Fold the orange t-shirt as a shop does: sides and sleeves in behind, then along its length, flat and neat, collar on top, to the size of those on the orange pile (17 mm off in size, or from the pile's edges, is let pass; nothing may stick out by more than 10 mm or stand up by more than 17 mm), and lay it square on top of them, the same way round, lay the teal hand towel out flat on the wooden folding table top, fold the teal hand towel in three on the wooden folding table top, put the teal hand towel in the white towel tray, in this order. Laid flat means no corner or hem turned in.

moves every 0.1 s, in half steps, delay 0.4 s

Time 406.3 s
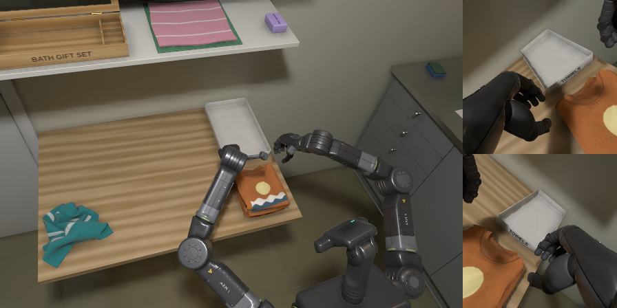C550 R566769474486599500453493588031t515524624i521570625m504570625r487570622l472572609e658747433 L522769459512599508514507401030t514475624i521430625m504430625r487430622l472428609e491761367

L500496498
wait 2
R495510495493496497500 L508510498494506499500
R488526490487490495500 L516526499487510497500
R483542487480484492500 L523542501480516494500
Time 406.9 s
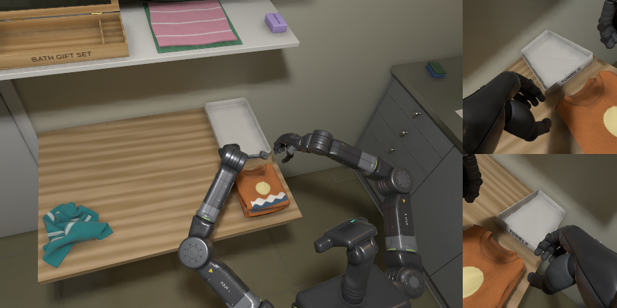C550 R566769474486599500453493588031t515524624i521570625m504570625r487570622l472572609e658747433 L522769460512599508514507401030t514475624i521430625m504430625r487430622l472428609e492761368

R481548486477482491500 L525548503478518494500
R478550484476482491500 L529550500476518495500
R478550484476482491500 L529550500474518495500
R481544486480484492500 L524546499476516495500
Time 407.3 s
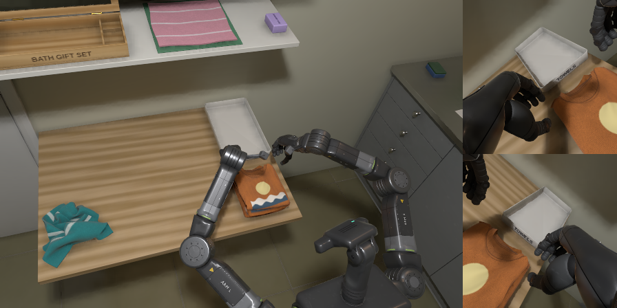C550 R565773473488599494450499586031t515524624i521570625m504570625r487570622l472572609e657748433 L524772459514599502510501400030t514475624i521430625m504430625r487430622l472428609e493761369

R485538489484486493500 L520536500481514496500
R492520491489492496500 L514522499489508498500
hold
hold
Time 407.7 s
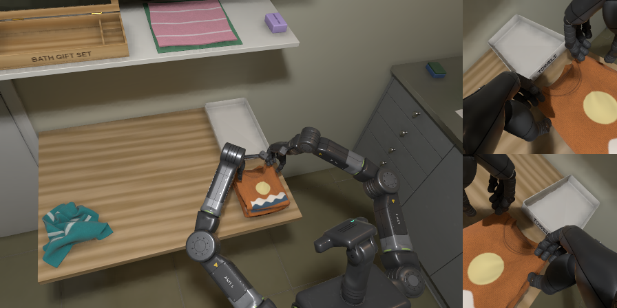C550 R561783470496597477440516578031t515524624i521570625m504570625r487570622l472572609e650753434 L529782459517597484497485401030t514475624i521430625m504430625r487430622l472428609e497764374

R502498498
hold
hold
hold
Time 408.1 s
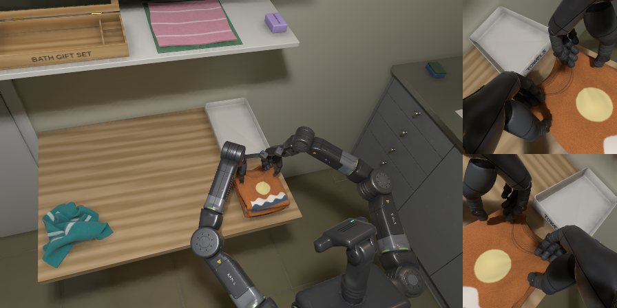C550 R559786468500596471437523574031t515524624i521570625m504570625r487570622l472572609e645756435 L531787459517596477492478403030t514475624i521430625m504430625r487430622l472428609e501766377

R502498500 L500498498
hold
hold
hold
L502498498
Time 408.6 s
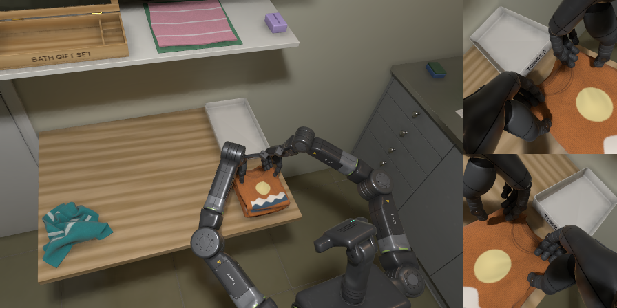C550 R559787468500596471437522574031t515524624i521570625m504570625r487570622l472572609e645756435 L531787459517596477492478403030t514475624i521430625m504430625r487430622l472428609e500766377

R500500498 L502500498
R500504498 L502504498
R502506498 L502506498
R502506498 L502506498
R502506498 L502504498
R502506498 L502506498
R502506500 L502506498
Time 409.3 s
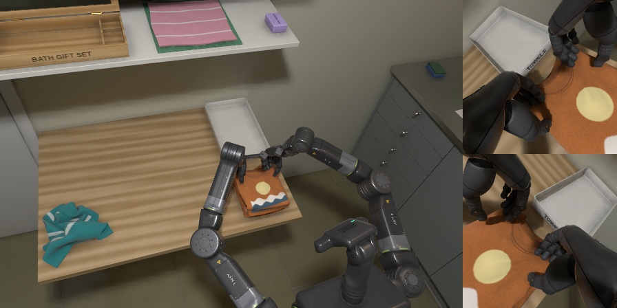C550 R559787469500596471437522574031t515524624i521570625m504570625r487570622l472572609e645756435 L531787459517596477492478403030t514475624i521430625m504430625r487430622l472428609e500766377

R502504500 L502506498
R502506498 L502504498
R503506497 L502506498
R503506497 L502506498
